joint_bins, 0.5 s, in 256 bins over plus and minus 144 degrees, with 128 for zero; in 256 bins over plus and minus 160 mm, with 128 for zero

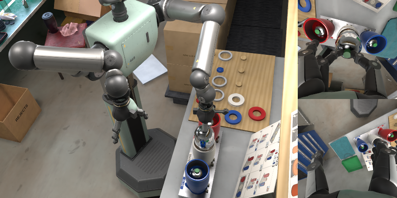R joints -2 136 22 124 -74 47 51, 383 -351 1367, -1 0 -100, 0 100 0, 126, tips 0 -75 145, 23 74 147, 0 74 147, -23 74 147. L joints 110 -3 -118 82 -63 23 -64, 533 -51 1127, 0 0 -100, 51 -86 0, 14, tips 0 16 143, 23 -77 145, 0 -15 146, -23 -78 145. Torso joints 920. Base. Camera 950 -730 2300, -48 43 -76, 76 64 -12

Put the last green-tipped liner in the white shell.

128 128 128 128 128 128 128 255 128 128 128 128 128 128 128 128 128 128 128 128 128 128 128 128 128 128 129 0 128 128 128 128 128 128 128 129 127 128 128 128 128 128 128 128
